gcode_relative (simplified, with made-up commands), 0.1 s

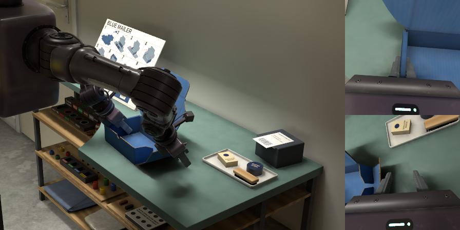R 451 -265 79, 61 13 -78, -14 -96 -26, 50. L 505 91 26, 64 -8 -76, -13 -99 -1, 9. Base. Camera -607 -1423 901, 60 69 -40, 76 -65 3

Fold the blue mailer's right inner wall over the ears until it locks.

T2 G91 G1 X0.0 Y0.0 Z0.0 A0.0 B0.0 C0.0 S7.6
